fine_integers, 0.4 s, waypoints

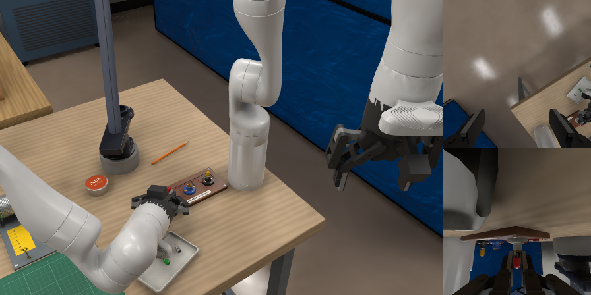R 168 140 47, -89 12 -44, -14 -99 0, 9. L 409 475 330, 0 0 -100, 0 -100 0, 85. Camera 843 243 748, -77 2 -64, 1 100 2
16820,14031,4701,-26039,1810,16220,924,40922,47509,33001,31409,-3,7,8539

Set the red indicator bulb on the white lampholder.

16582,13321,4592,-24218,5716,15071,693,40931,47494,33015,31417,-4,3,8540
